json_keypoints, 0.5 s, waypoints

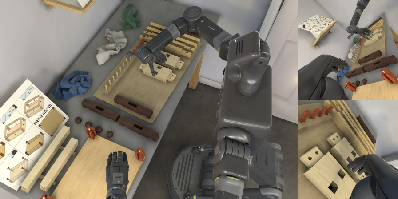R 421 -334 80, -20 4 -98, -12 -99 -2, 89, tips 15 -5 125, 21 99 126, 4 99 126, -13 99 122, -27 97 106. L 391 334 263, 24 -37 -90, -18 89 -41, 96, tips 15 12 123, 21 -106 124, 4 -106 125, -13 -107 122, -28 -104 102. Base. Camera 183 617 1223, 16 -53 -83, -97 -25 -3
{"right": {"points": [445.3, -338.5, 197.1, 427.4, -279.5, 80.6, 414.4, -387.8, 78.8], "thumb": [14.8, -5.3, 124.5], "index": [20.8, 98.8, 125.8], "middle": [3.9, 98.8, 125.5], "ring": [-12.7, 99.4, 121.8], "little": [-27.4, 97.1, 106.0]}, "left": {"points": [362.4, 377.8, 370.8, 380.4, 385.3, 238.9, 401.3, 281.8, 286.9], "thumb": [15.1, 12.0, 123.1], "index": [21.1, -105.7, 124.2], "middle": [4.0, -106.2, 125.3], "ring": [-12.5, -106.9, 121.5], "little": [-28.1, -104.4, 102.2]}, "base": [0.0, 0.0, 0.000]}

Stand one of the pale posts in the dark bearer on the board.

{"right": {"points": [444.8, -357.2, 191.3, 434.2, -297.6, 74.1, 406.6, -403.6, 73.9], "thumb": [14.9, -6.0, 124.3], "middle": [4.0, 99.1, 125.5], "ring": [-12.7, 99.2, 121.8], "little": [-27.6, 98.6, 105.3]}, "left": {"points": [362.9, 378.8, 371.3, 380.2, 386.4, 239.4, 401.9, 283.0, 287.3]}, "base": [-0.1, 0.1, 0.000]}
